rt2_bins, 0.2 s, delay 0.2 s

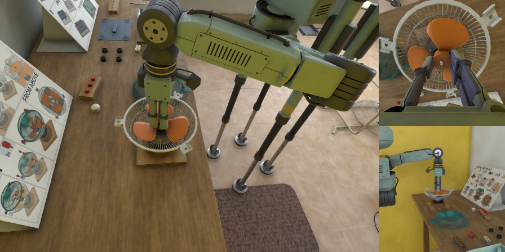R 662 90 134, 0 0 -100, 62 79 0, 34. Base. Camera 844 437 575, -40 -50 -77, -84 53 10

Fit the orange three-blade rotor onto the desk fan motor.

0 128 128 127 128 128 126 157 128 128 128
